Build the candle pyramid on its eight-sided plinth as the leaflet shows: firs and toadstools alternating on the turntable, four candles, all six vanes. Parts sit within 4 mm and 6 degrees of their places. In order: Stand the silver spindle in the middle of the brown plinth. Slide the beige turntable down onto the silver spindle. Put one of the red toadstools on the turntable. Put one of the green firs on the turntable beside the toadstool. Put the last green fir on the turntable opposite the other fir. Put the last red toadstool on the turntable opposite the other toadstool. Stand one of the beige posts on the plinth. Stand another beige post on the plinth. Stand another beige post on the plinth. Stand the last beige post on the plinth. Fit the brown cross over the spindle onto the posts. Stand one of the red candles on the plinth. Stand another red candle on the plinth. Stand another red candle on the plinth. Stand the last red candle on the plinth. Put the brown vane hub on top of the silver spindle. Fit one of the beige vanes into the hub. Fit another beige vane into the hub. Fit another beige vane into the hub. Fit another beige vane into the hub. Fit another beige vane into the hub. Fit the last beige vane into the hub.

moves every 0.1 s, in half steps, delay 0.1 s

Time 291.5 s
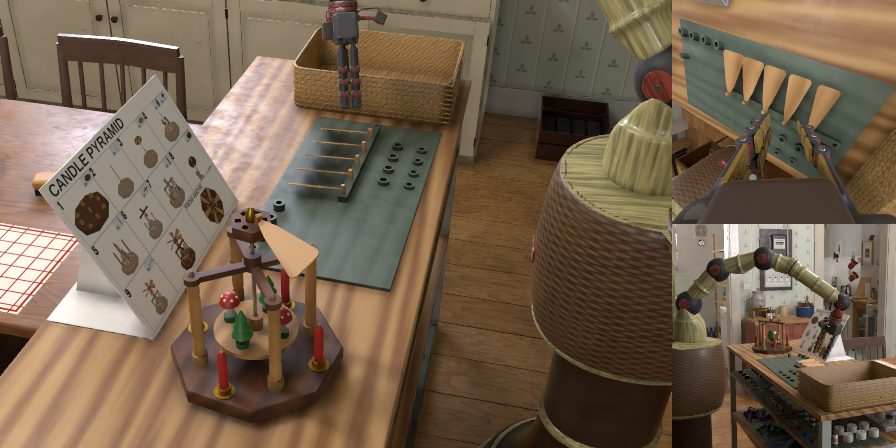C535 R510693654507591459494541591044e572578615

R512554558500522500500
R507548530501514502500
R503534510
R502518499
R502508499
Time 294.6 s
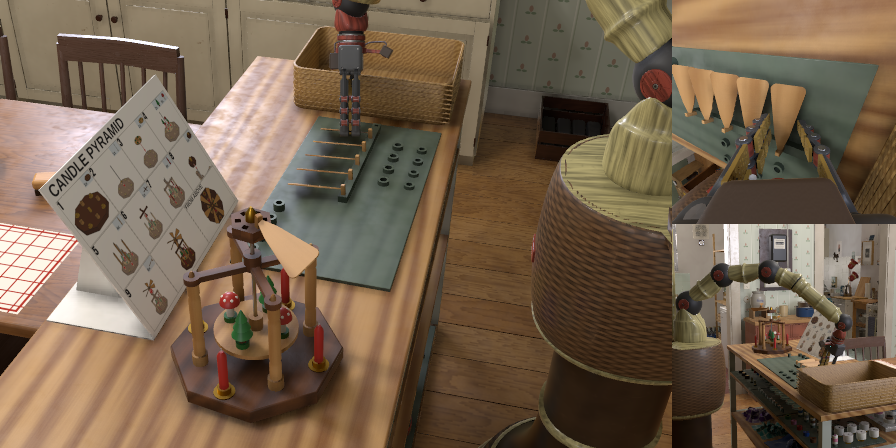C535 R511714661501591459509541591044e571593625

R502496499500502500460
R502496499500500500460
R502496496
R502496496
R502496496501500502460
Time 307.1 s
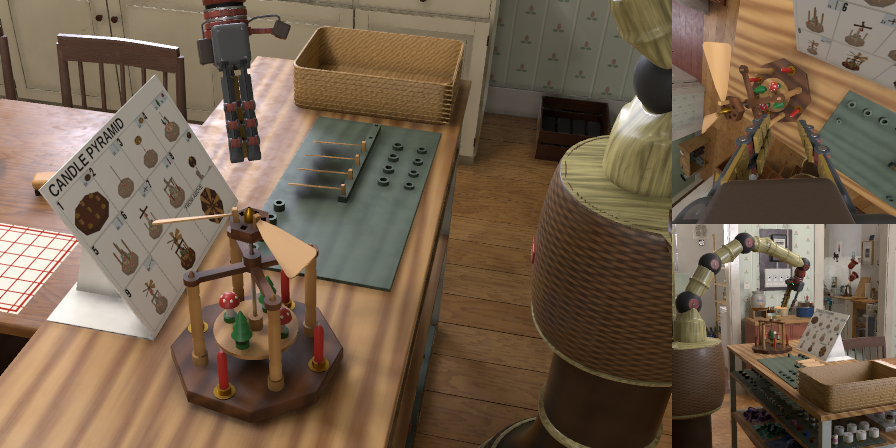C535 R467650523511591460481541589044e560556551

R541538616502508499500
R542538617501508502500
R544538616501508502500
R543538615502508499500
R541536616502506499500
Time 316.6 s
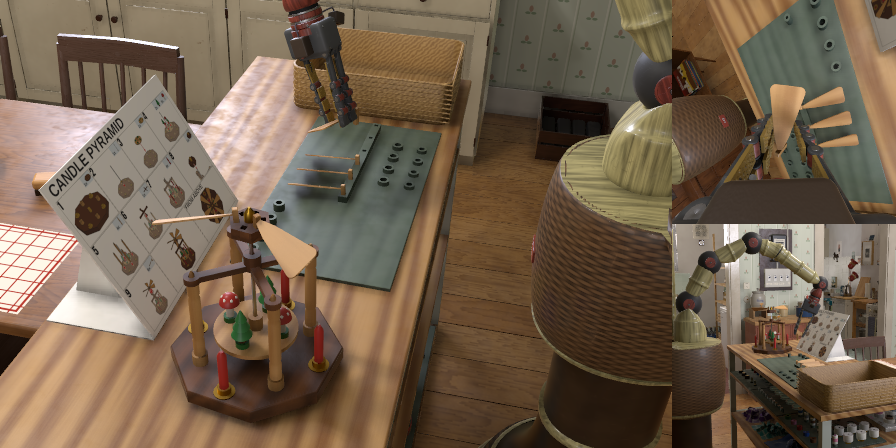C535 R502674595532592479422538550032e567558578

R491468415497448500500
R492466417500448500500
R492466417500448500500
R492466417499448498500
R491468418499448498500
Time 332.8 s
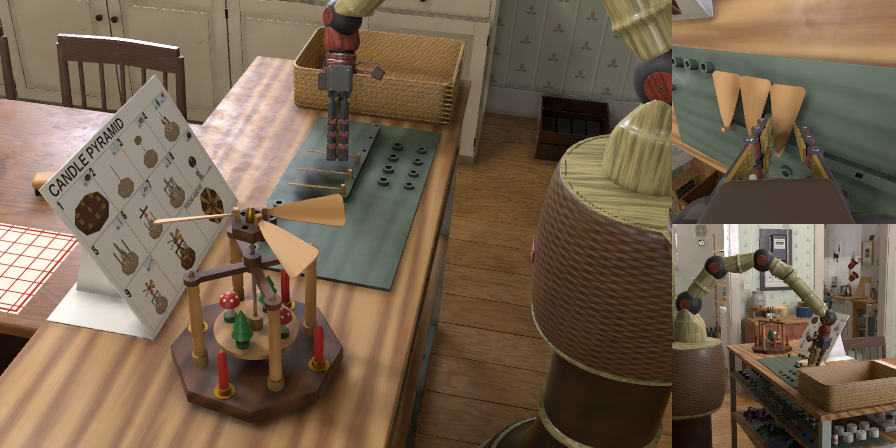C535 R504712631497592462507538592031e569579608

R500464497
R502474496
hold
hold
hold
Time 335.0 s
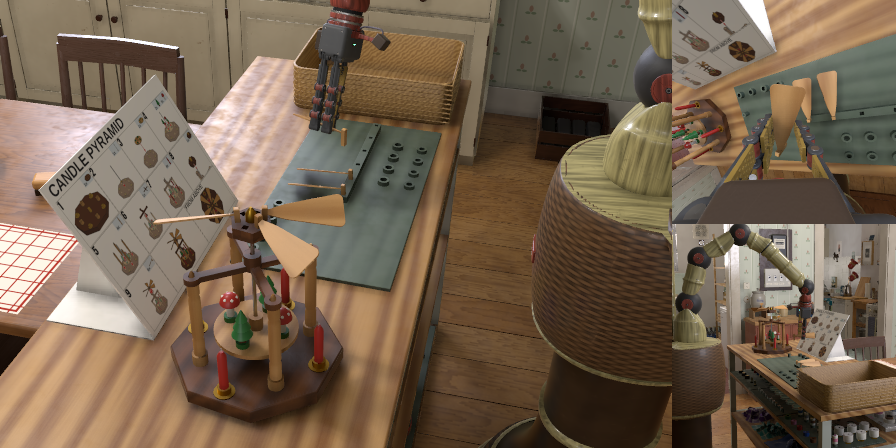C535 R497676595480593468545538581031e583549581

R480450394498538501500
R480450394498538501500
R480450394498538501500
R481450395498538501500
R481450395498538501500
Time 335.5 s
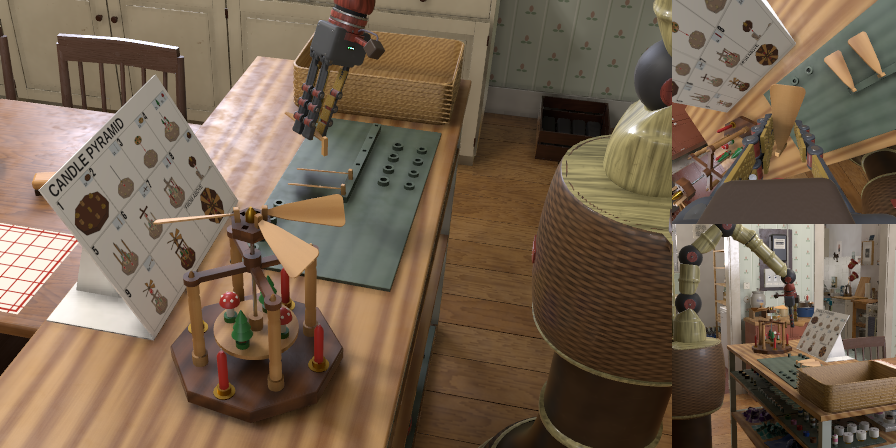C535 R491664566469592477571538559031e594538563

R481452395497538500500
R481450395497540500500
R480450396498540501500
R480450396498540501500
R483452397498540501500
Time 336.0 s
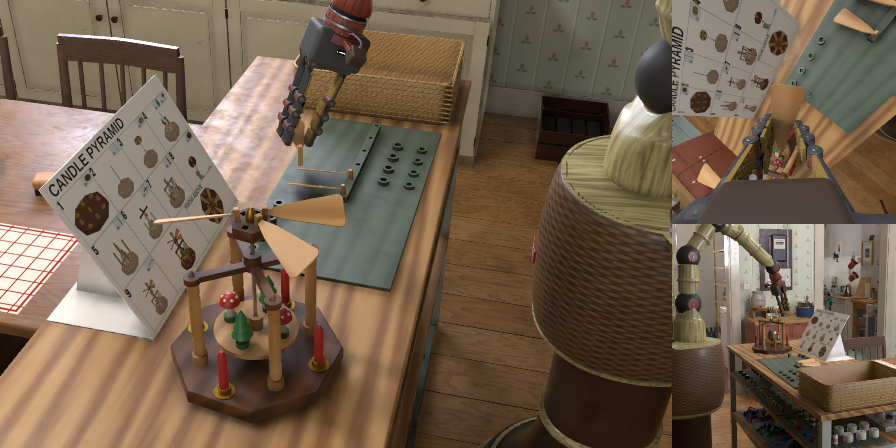C535 R486652540463592488586539533031e601532550

R483452397498540501500
R481450395498538501500
R483456397497538500500
R482466402498538501500
R485486417498532501500
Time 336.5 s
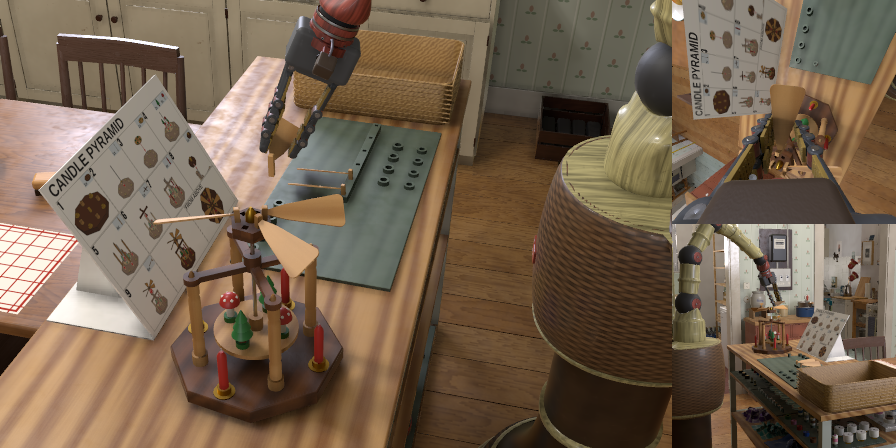C535 R481640508461592503592539498031e599532538

R491504435498526501500
R496520461498516501500
R500524483498508501500
R502518496
R504508502
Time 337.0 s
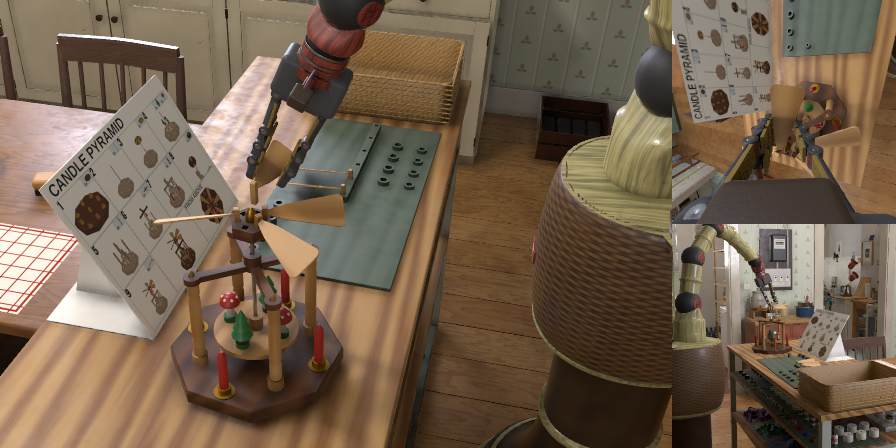C535 R478644495462592509590539482031e593536529

R504502502
hold
hold
hold
hold
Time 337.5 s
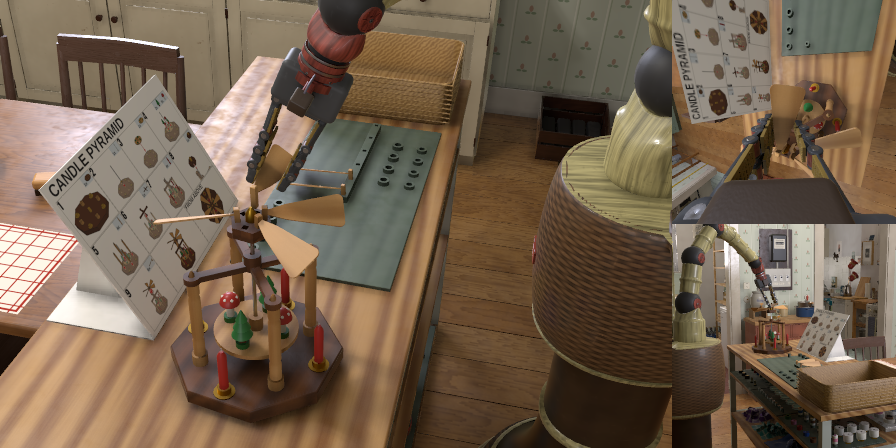C535 R478645495462592509590539482031e592537529

R505496507
hold
hold
hold
hold
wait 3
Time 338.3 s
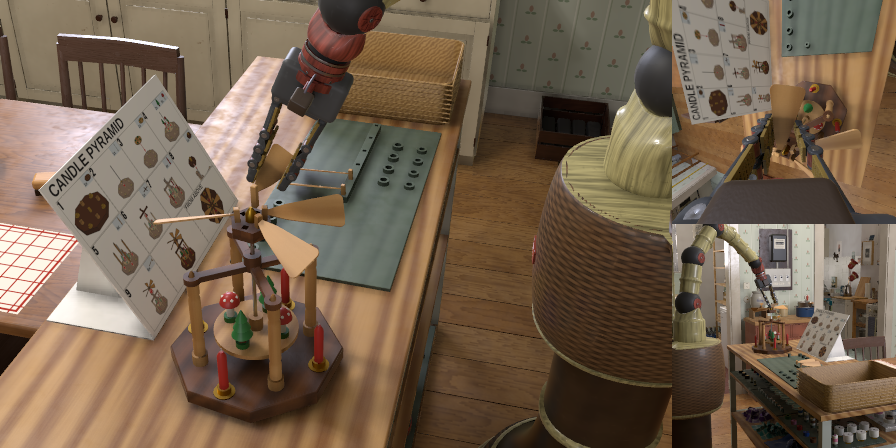C535 R479645496462592509590539482031e592537529

R503500505
R505504507500498503500
R505506507
R505506504
R503504500
R503504500
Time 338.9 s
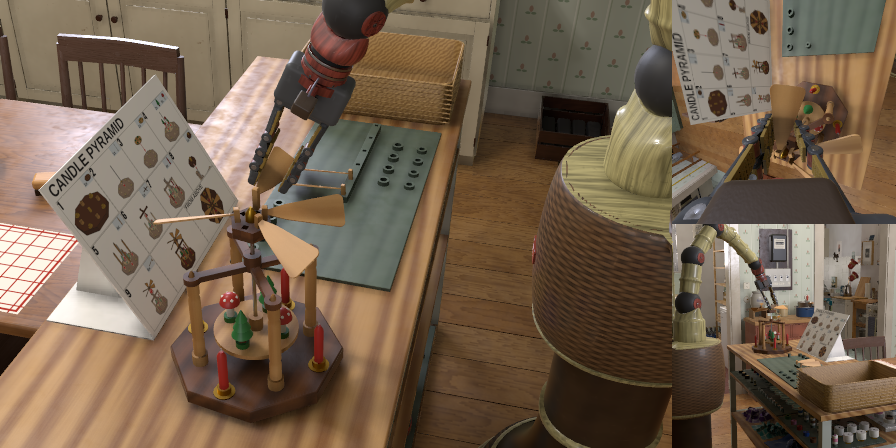C535 R479647497461592508590540483031e593537530

R503502500
R504504502
R504504502
R502504503
hold
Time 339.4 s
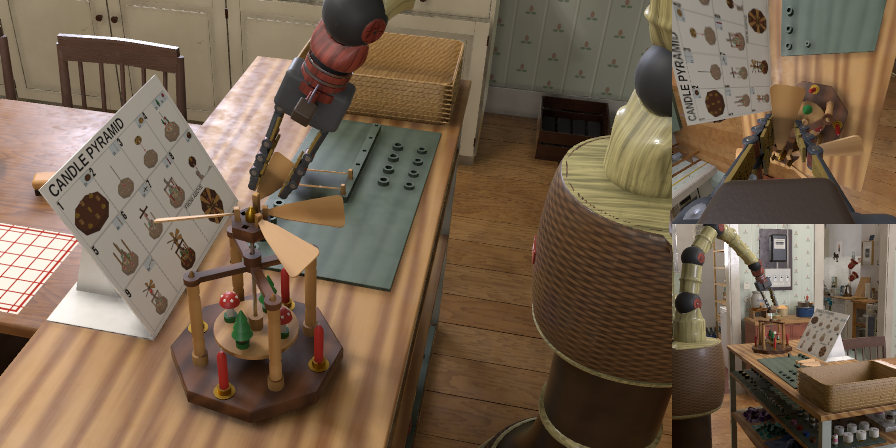C535 R479649497461592508590540483031e592537529

hold
hold
hold
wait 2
R504504502497502500500
R504510502494502502500
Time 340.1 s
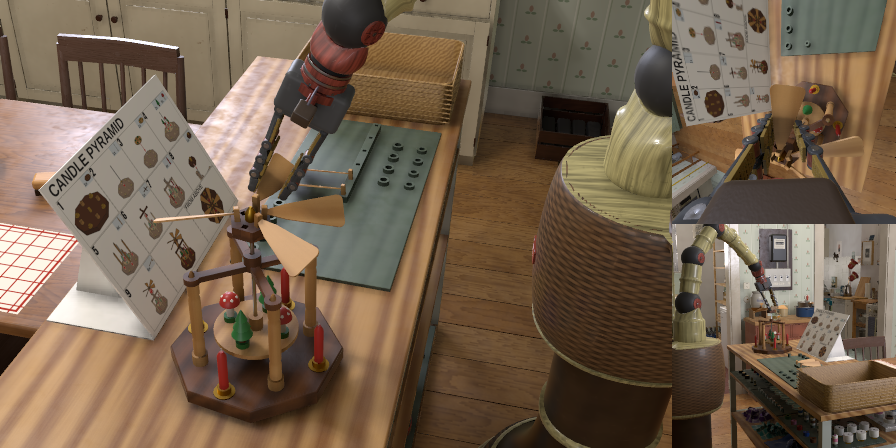C535 R479649497461592508590540483031e592537529

R502512503492500503500
R503508505494500502513
hold
hold
R503498500
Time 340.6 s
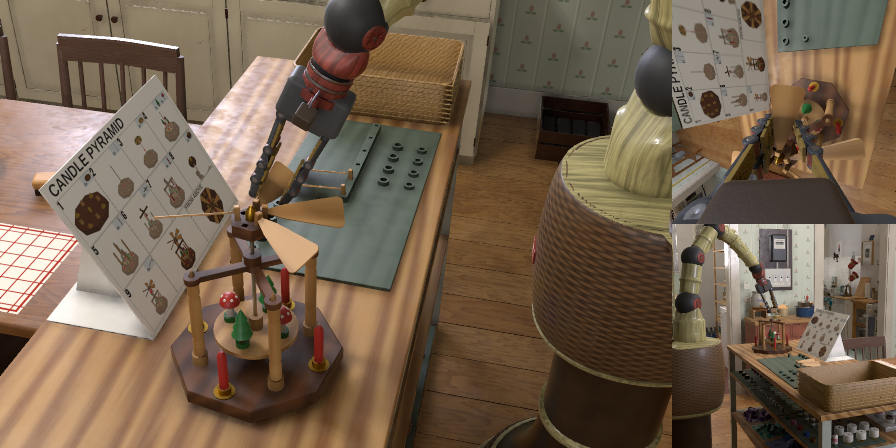C535 R479652497460592505589540480031e591538530

hold
hold
hold
hold
R507486500
R510472500
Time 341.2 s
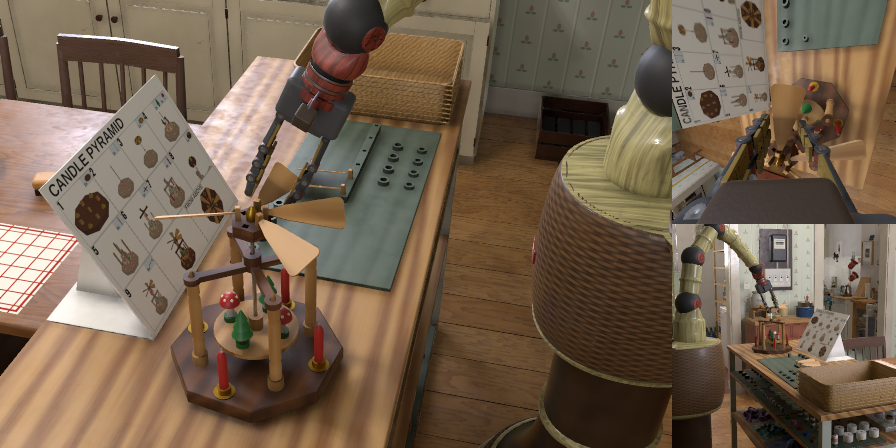C535 R479652497460592505589540480044e591538530

R513452501
R514440502
R511446512500496500500
R507460524500492500500
R509480547500482500500
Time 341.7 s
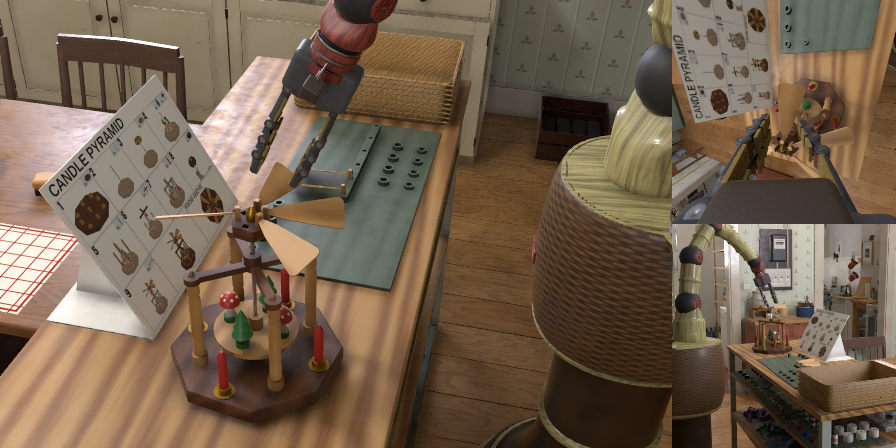C535 R481642498460591504590540481044e597534533

R513498569500472500500
R518514593500464500500
R520524606500460500500
R520530611500458500500
R520532611500456500500
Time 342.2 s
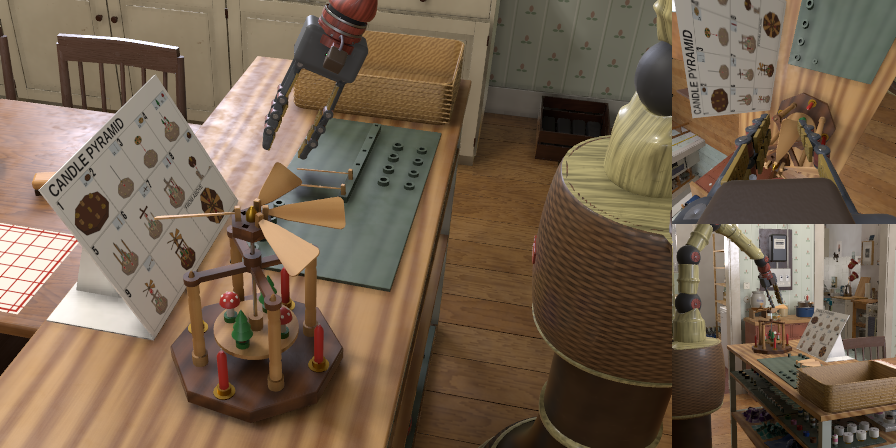C535 R484643517460591493591540505044e603531542

R522534610500456500500
R519532609501456502500
R520532611503454500500
R520532611503454500500
R520532611500456500500
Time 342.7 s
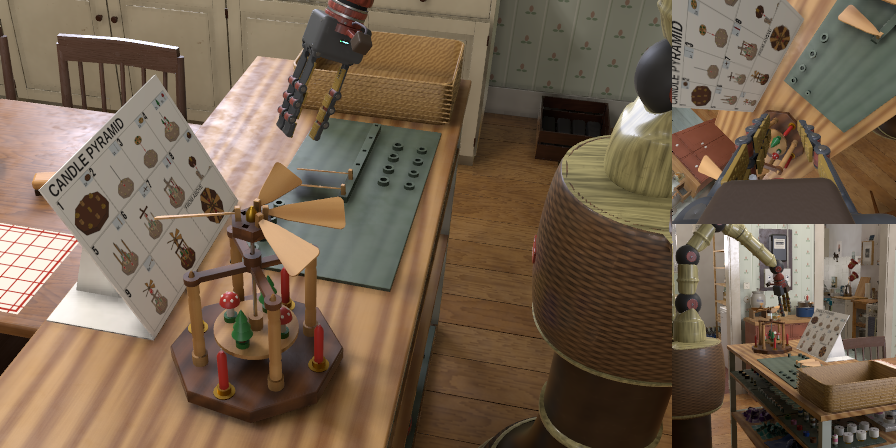C535 R488652547466591478582541541044e600533554

R522532610500456500500
R522532612503456500500
R520534611503456500500
R522534610501456502500
R522534610501456502500
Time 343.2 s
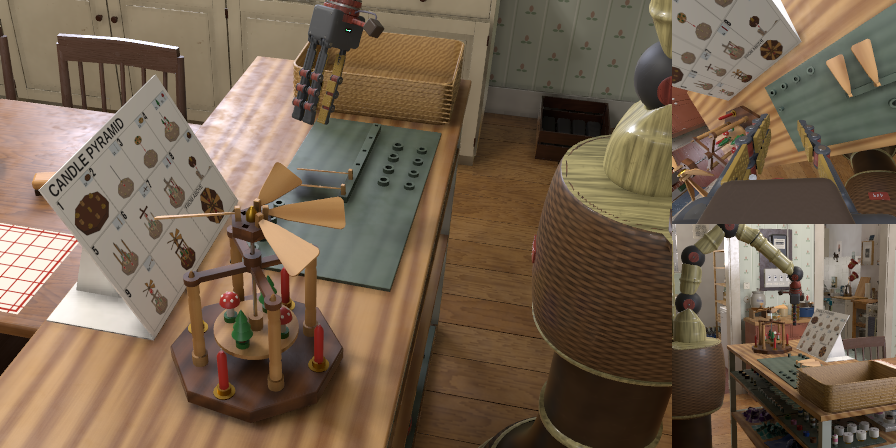C535 R493662577477591466558541570044e590540570

R522534612503456500500
R520536611502458499500
R520550604502460499500
R519568595503462500500
R516590574501468502500
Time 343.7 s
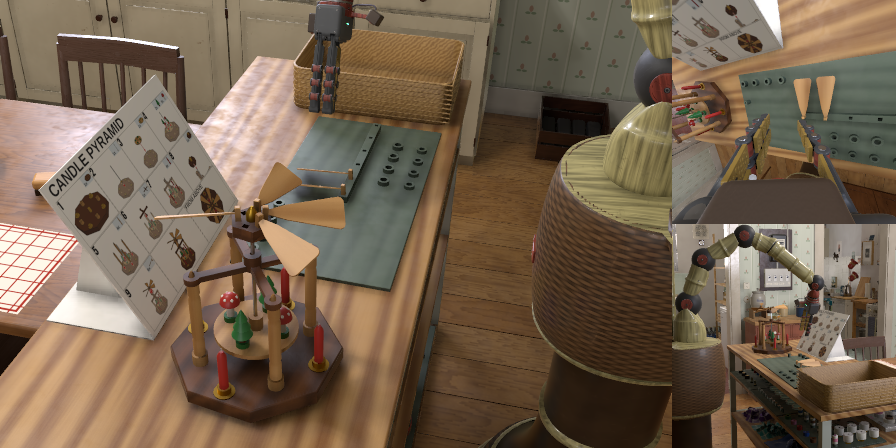C535 R497673607492591459526541587044e579553588

R512602555501476502500
R508602531503486500500
R502590513503494500500
R501568502
R502546496503500500500
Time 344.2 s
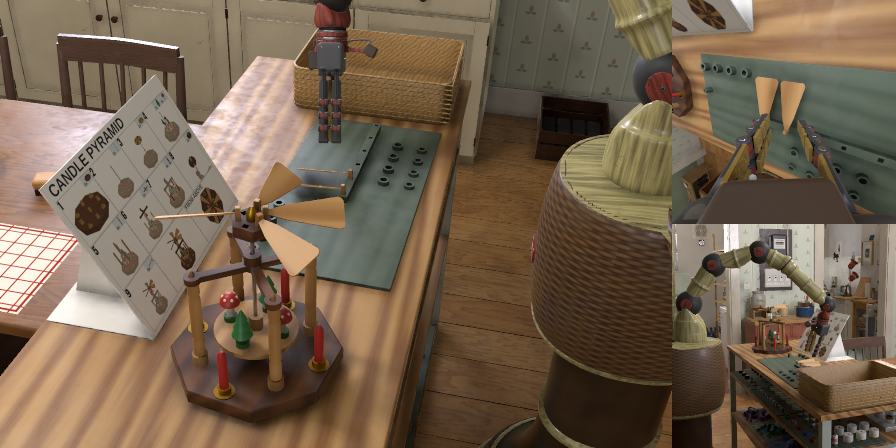C535 R500698621500591458509542590044e569572601

R500522497
R500510497
hold
hold
hold
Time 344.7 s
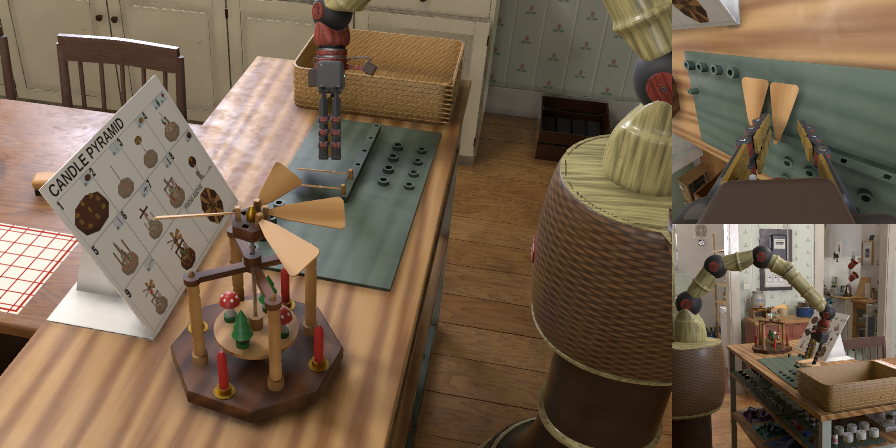C535 R500706621500591459509541591044e567576603

hold
hold
R501496494
R501496492
hold
hold
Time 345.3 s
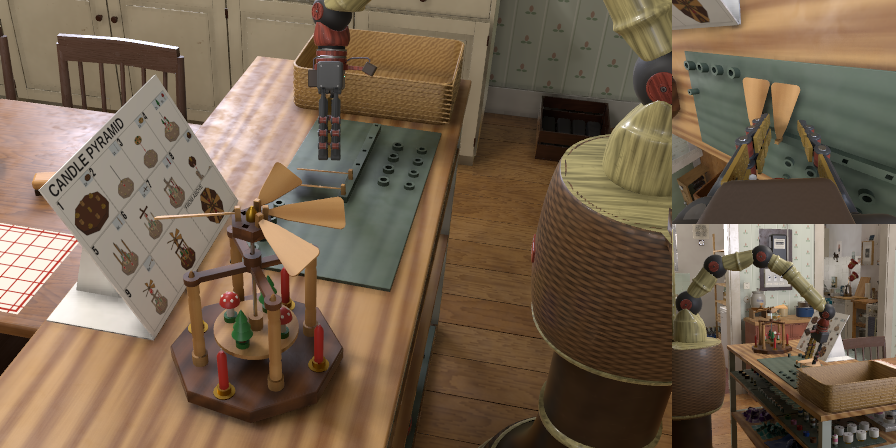C535 R500706620500591459509541591044e567575602

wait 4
R501502494
R501510492
R501520487
R500526483500498500500
R500524483
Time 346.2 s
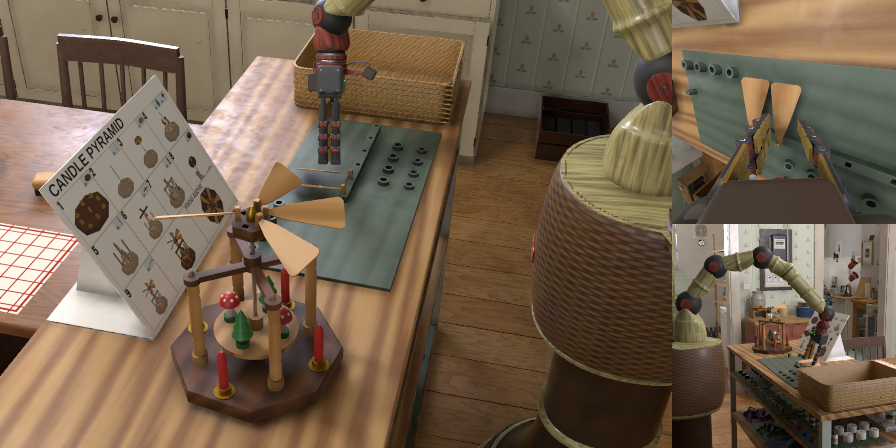C535 R500708619500591459509541591044e566577602

R501518487
R501510492
hold
hold
R502498499501500502460
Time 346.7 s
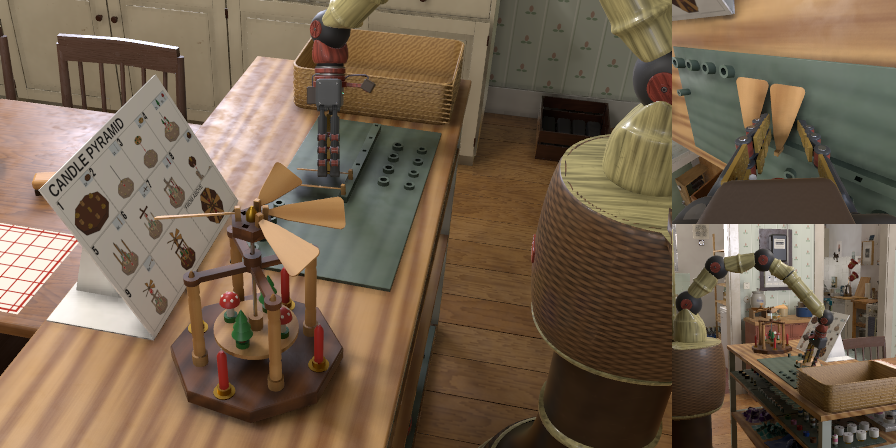C535 R499714616500591459508541591044e564579602

R502498499501500502460
R503496498500500500460
hold
hold
R500498497500500500460
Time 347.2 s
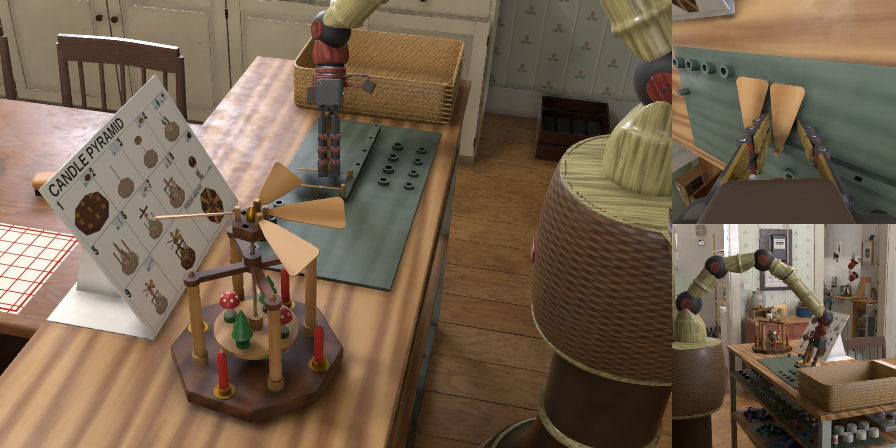C535 R499714616500591459508541591043e564579602

R500496497500500500464
hold
hold
hold
hold
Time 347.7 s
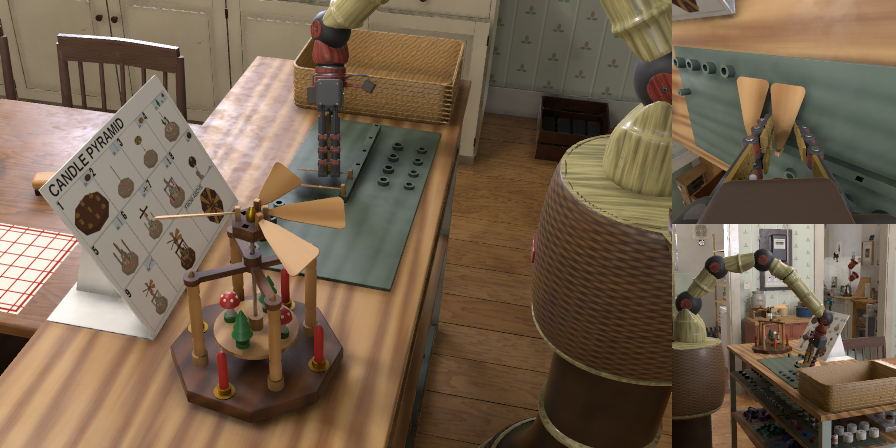C535 R499714616500591458508541591032e564579602

hold
R502494499503500505500
R503490498506500508500
R503486498507500510500
R503482498506500508500
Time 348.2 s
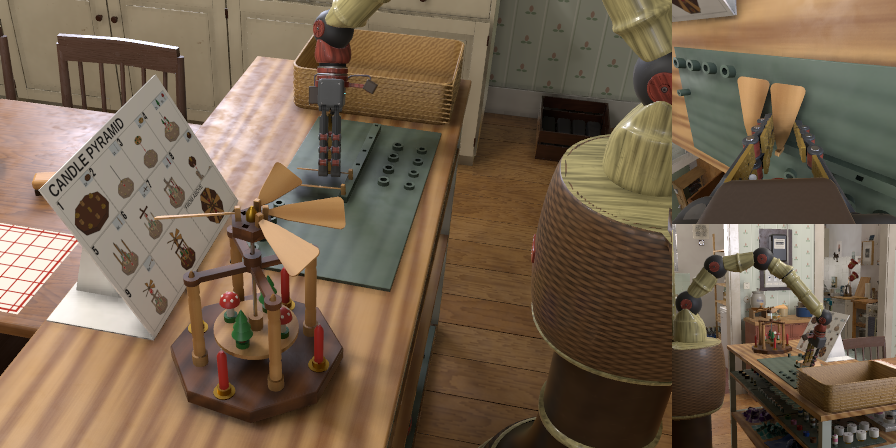C535 R500713616498592460507540591031e565577601

R503470498
R503460498
R500464497
R502474496
R502484496
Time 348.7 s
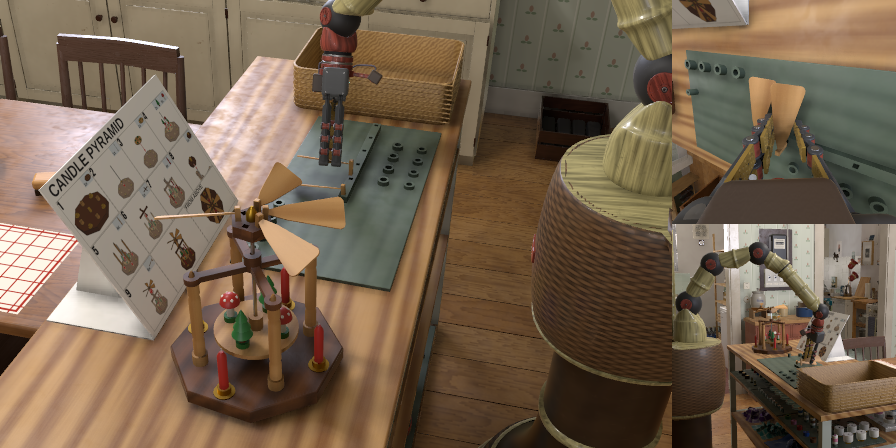C535 R500706616494593463506538592031e569571599

R502492499
hold
hold
hold
hold
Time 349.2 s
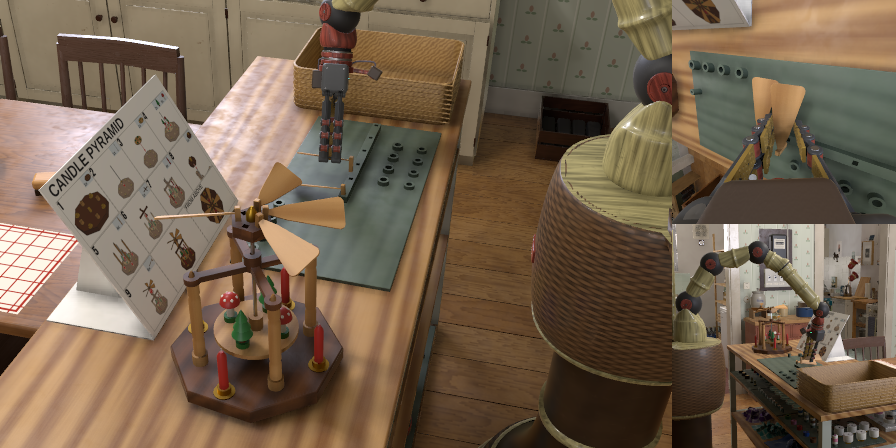C535 R500705616494592462506538592031e569571598

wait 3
R503486498
R502472496
R499452488
R495436476498502501500
R486420453498506501500
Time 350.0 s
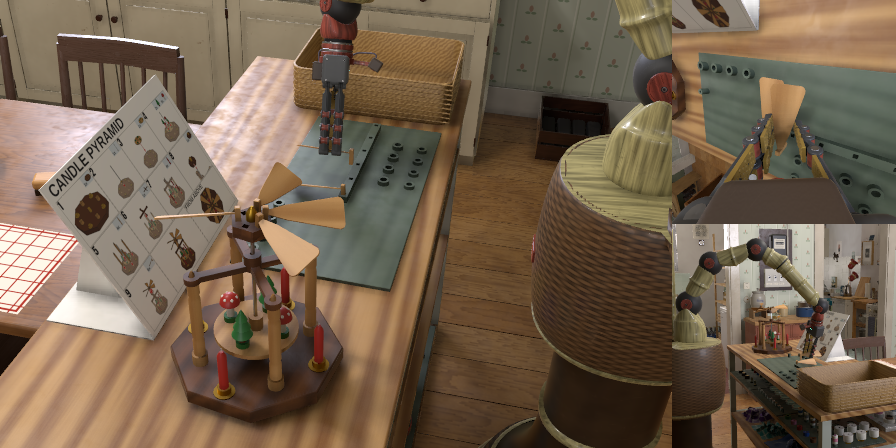C535 R500698614494592462506538592031e571567597

R480412431500510500500
R474414413500512500500
R470420403499514498500
R469428399497516500500
R467430398498516501500
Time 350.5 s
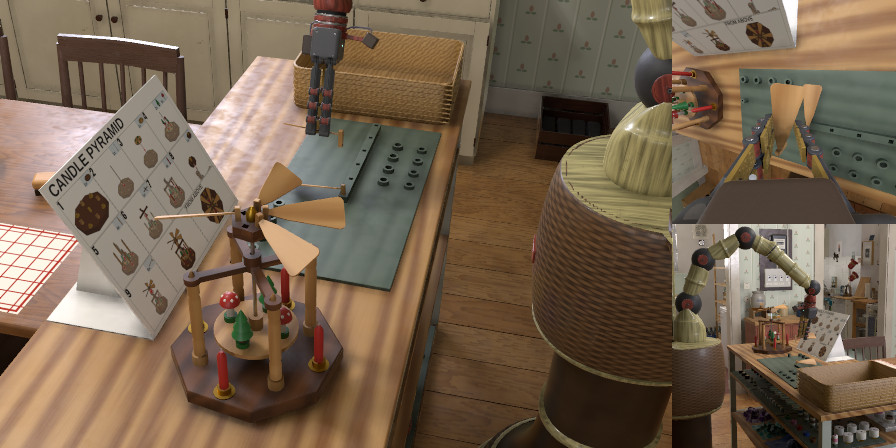C535 R493677594490592463516538591031e577553583

R468432397498514501500
R471430398497514500500
R469430399497516500500
R469430399498516501500
R469430399498516501500
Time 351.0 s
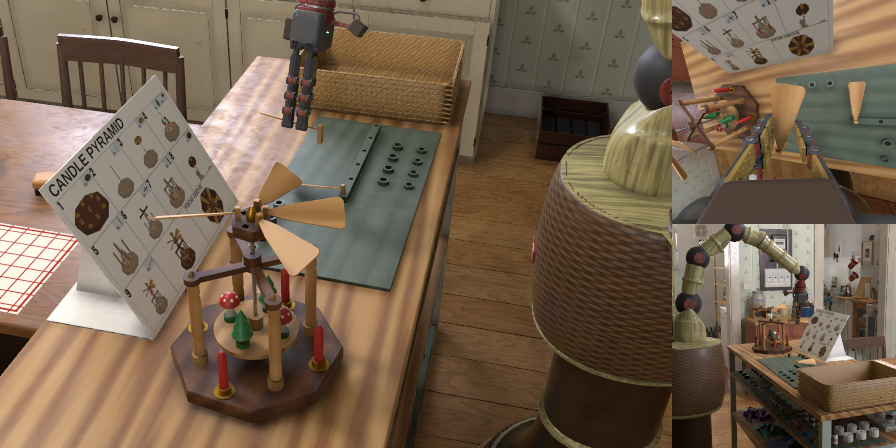C535 R485661569485592465528538588031e583543568

R469432399498516501500
R468434397498516501500
R468438397497516502500
R467438396497516502500
R469444395498516501500
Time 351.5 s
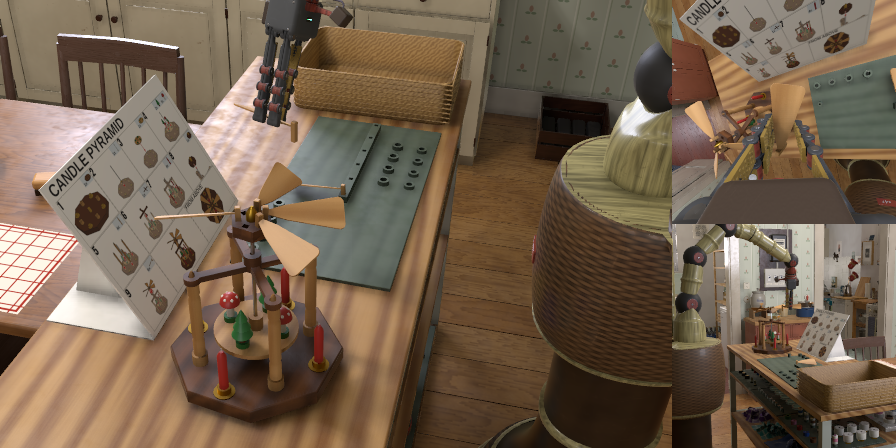C535 R477644540479592467541539583031e588538555

R468452390498516501500
R467462388498516501500
R465480390498516501500
R469498395497516502500
R474524413497514502500
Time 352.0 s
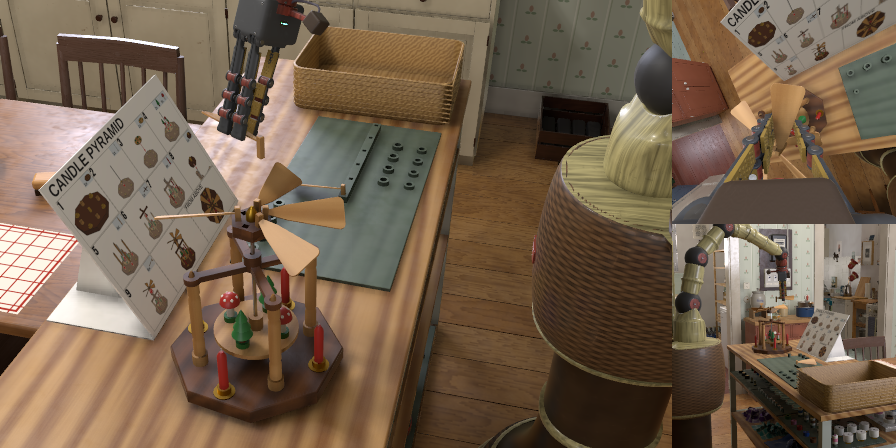C535 R467634507474592471554539575031e585538544

R483538438500510503500
R492540469498506501500
R499534488
R503520500
R505510504
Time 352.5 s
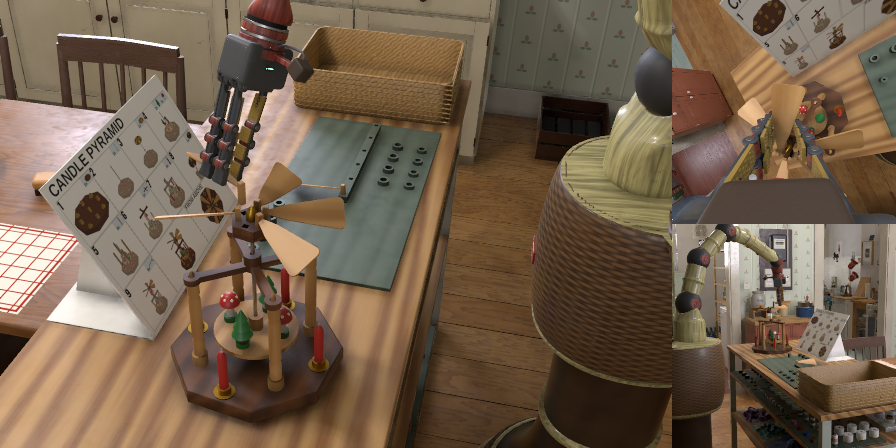C535 R463643495471592472559540571031e579542537

hold
hold
hold
hold
hold
R505496507
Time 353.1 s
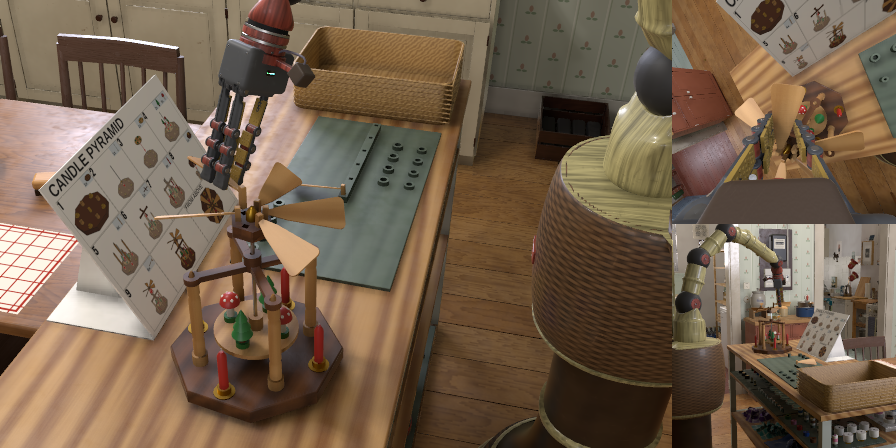C535 R463644495471592472558540571031e579543537

R506496508
hold
R502496503
hold
hold
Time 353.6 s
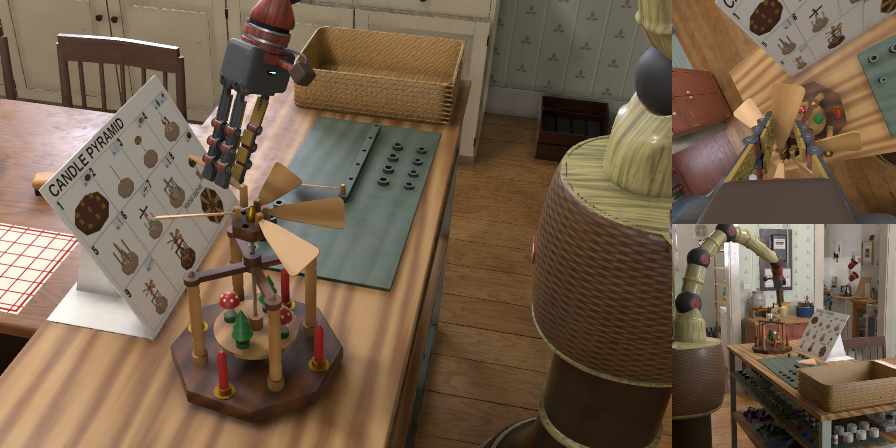C535 R463644496471592472558540571031e579543537

hold
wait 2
R502500503498504501500
R503504505
R505506504500504500500
R504504502500502500500
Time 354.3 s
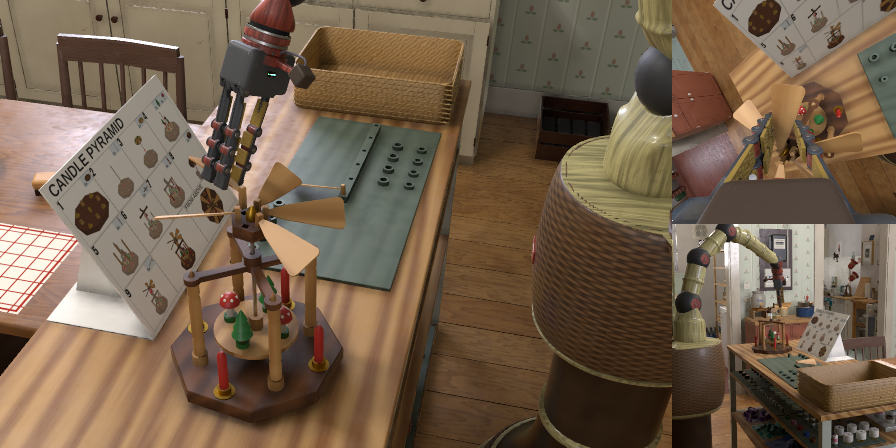C535 R463645496470591472560541569031e579543537

R503502500
R502502503
R502502503
R504504502
R503504500
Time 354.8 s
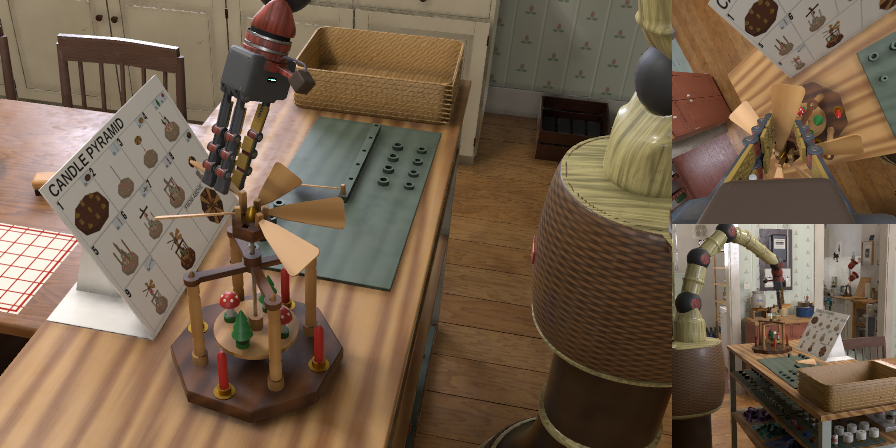C535 R463647496470591472560541569031e579543537

R503504500
R504502502
hold
hold
hold
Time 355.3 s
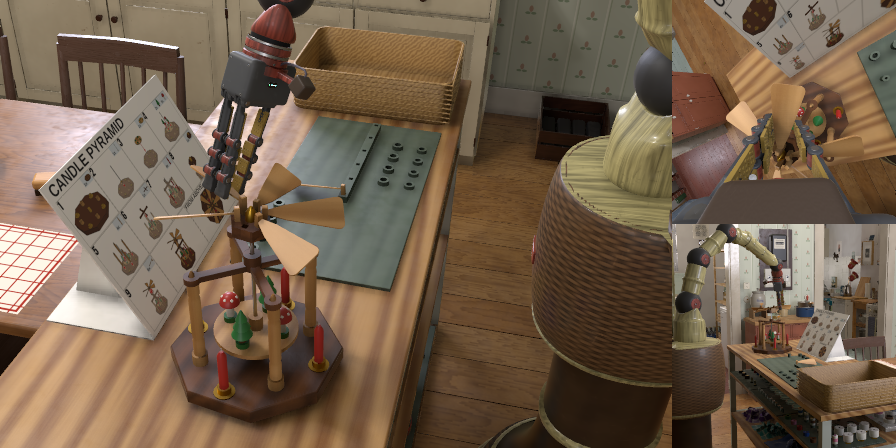C535 R463649496470591472560541569031e578544537

hold
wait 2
R501500502496500498500
R501506502494502495500
R503506505494508495500
R509504506496516498500
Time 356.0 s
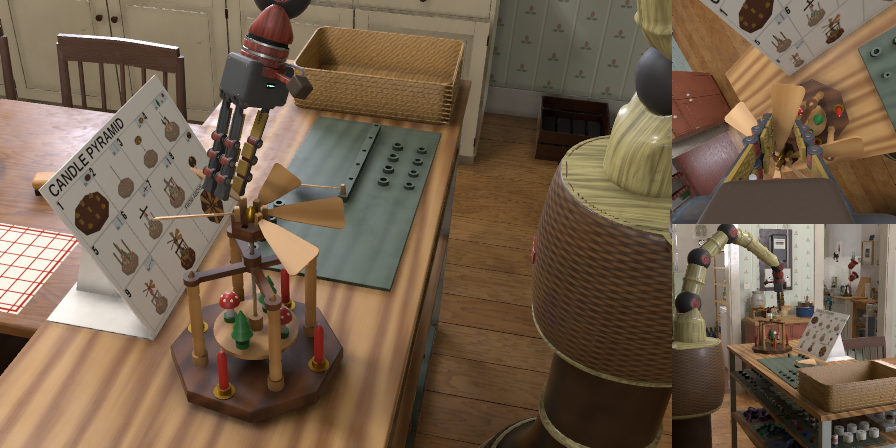C535 R463650496472591470562541567031e577545537

R517500507500526500500
R523496508500532500500
R523494508500536500500
R523496508500538500500
R523498505500538500500
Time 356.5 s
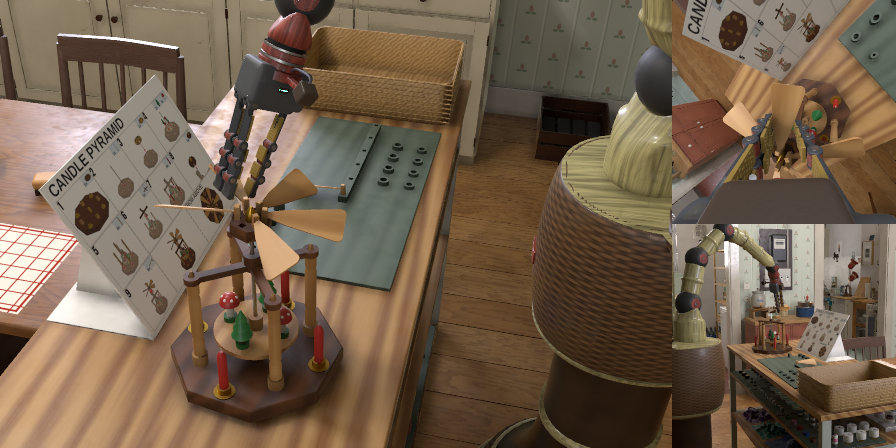C535 R467651498466591477578541547031e582542537

R523498505500538500500
R524496503500536500500
R524496500500536500500
R524494500500538500500
R524496500500538500500
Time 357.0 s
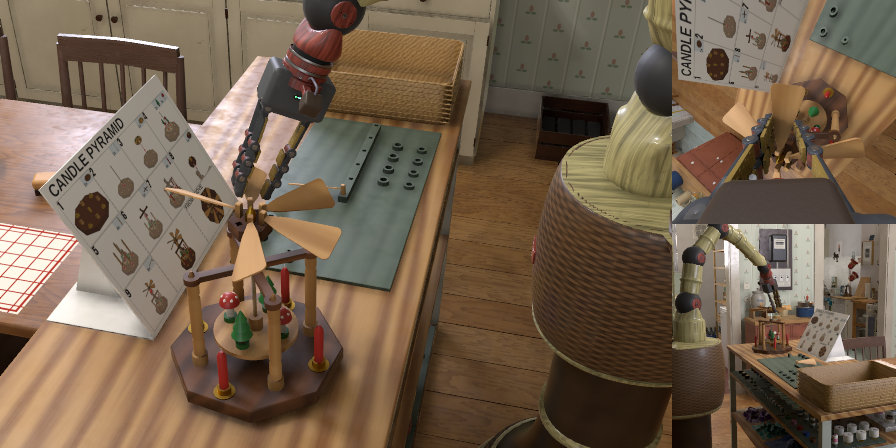C535 R472651498460591489589541521031e589538535

R523496498500538500500
R524496495500538500500
R521498495500534500500
R518500494500530500500
R512502496498522501500
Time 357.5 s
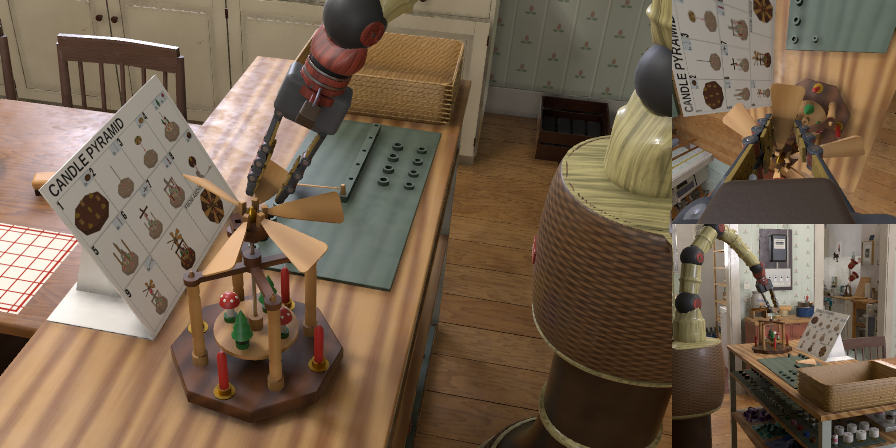C535 R478651497459591504590541488031e592538531

R509500499498512501513
R507498503499506498500
hold
R503496500500500500500
hold
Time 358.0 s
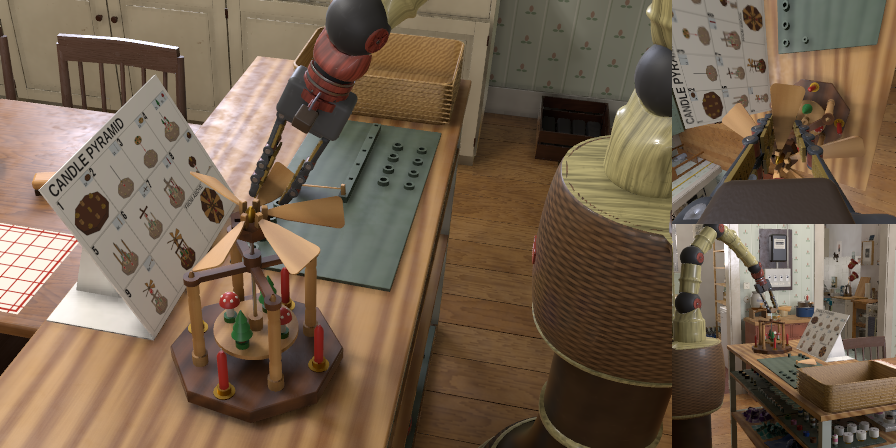C535 R479652497460591507589541479032e592538530

hold
hold
hold
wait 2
R507488503
R511476502
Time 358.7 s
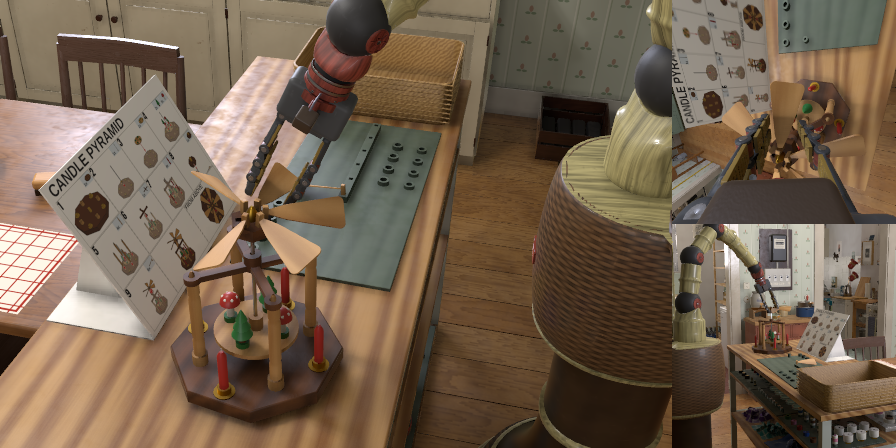C535 R479652496459591507589541480044e592538529

R514456500
R514442500
R509442506500496500500
R507458517500492500500
R506480540500484500500
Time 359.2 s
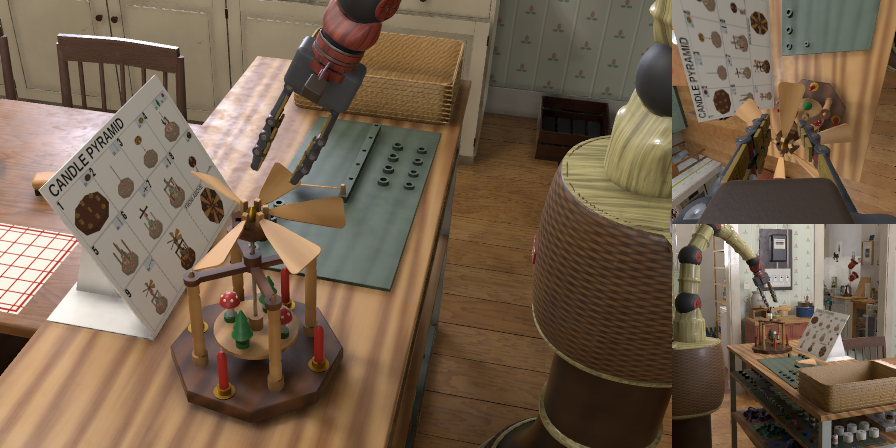C535 R482641496459591507589541481044e597535532

R509496560500476500500
R514512581500466500500
R516520592500458500500
R517530599500456500500
R515534600500456500500
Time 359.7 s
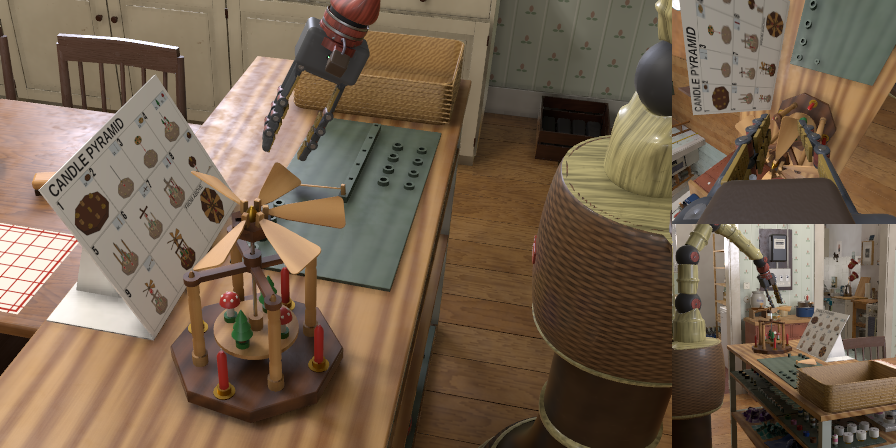C535 R484643516459591494591542508044e603531541

R515534600500454500500
R518534600500454500500
R518536600500454500500
R518534600501454502500
R518534600503454500500
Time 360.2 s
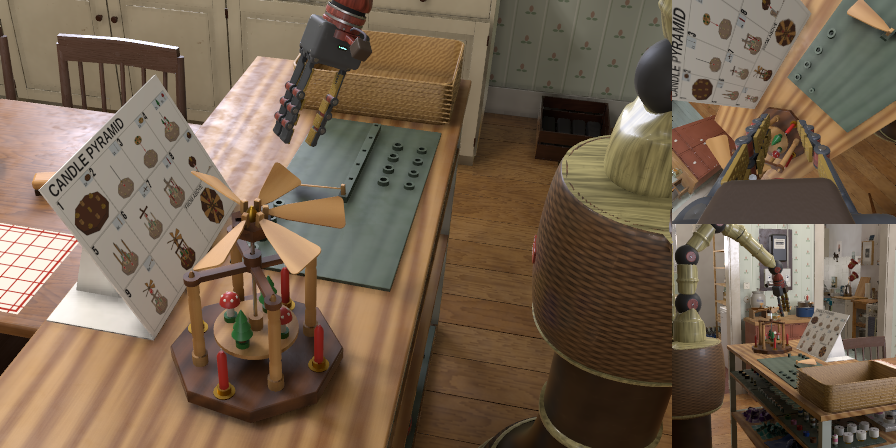C535 R487653543465591477580542543044e601533552

R518534600502454499500
R515534600502454499500
R516536602500454500500
R518534600501454502500
R519534602503454500500
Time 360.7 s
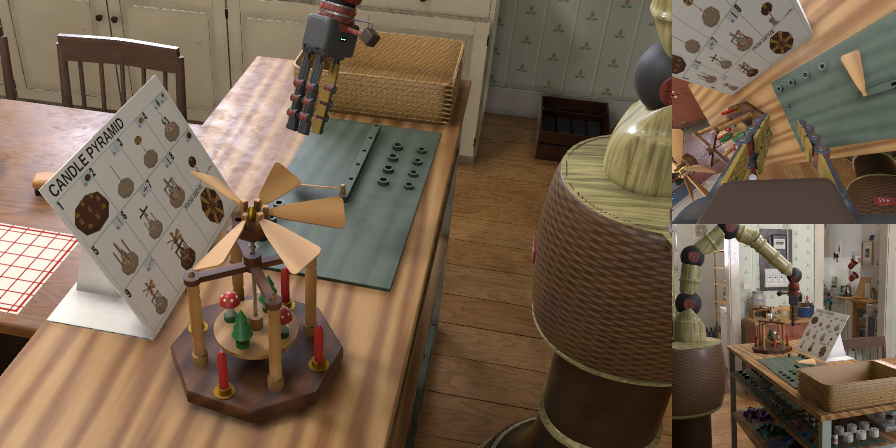C535 R490663570477591464555542572044e590541566

R518536600503456500500
R517542599502456499500
R516558592500458500500
R514576581500464500500
R513594562503472500500
